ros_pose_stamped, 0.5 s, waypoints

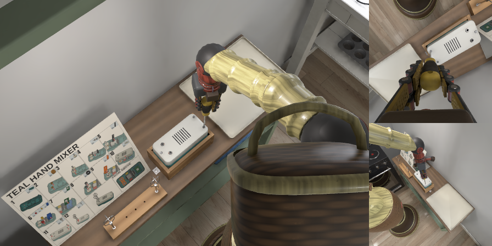R 482 91 310, 6 -1 -100, 14 99 0, 30. Base. Camera -38 339 1439, 39 -13 -91, -33 -94 -1
pose: {position: {x: 0.4824, y: 0.0913, z: 0.3103}, orientation: {x: 0.069, y: 0.997, z: -0.002, w: 0.031}}
gripper: {position: 0.0303}
base: {forward: 0.0000, left: 0.0000, turn_left: 0.000}

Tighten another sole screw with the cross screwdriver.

pose: {position: {x: 0.4829, y: 0.0905, z: 0.3031}, orientation: {x: 0.472, y: 0.881, z: -0.011, w: 0.026}}
gripper: {position: 0.0212}
base: {forward: -0.0002, left: -0.0001, turn_left: 0.000}
